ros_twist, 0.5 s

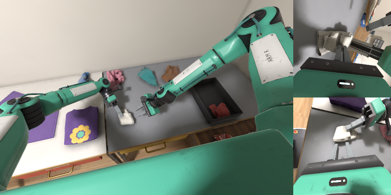R 476 -42 884, 10 66 -74, 92 22 32, 24. L 508 59 834, -77 -37 -53, -48 -22 85, 5. Base. Head -12 54. Camera 128 -15 1505, 57 -12 -81, -21 -98 0

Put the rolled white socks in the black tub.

right_twist: {linear: {x: -0.065, y: 0.035, z: -0.014}, angular: {x: -0.26, y: -0.56, z: -0.24}}
right_gripper: {position: 0.038}
left_twist: {linear: {x: 0.000, y: 0.001, z: 0.000}, angular: {x: 0.00, y: 0.00, z: 0.00}}
left_gripper: {position: 0.005}
cmd_vel: {linear: {x: 0.000, y: 0.000}, angular: {z: 0.000}}
head: {pan: 0.00, tilt: 0.00}
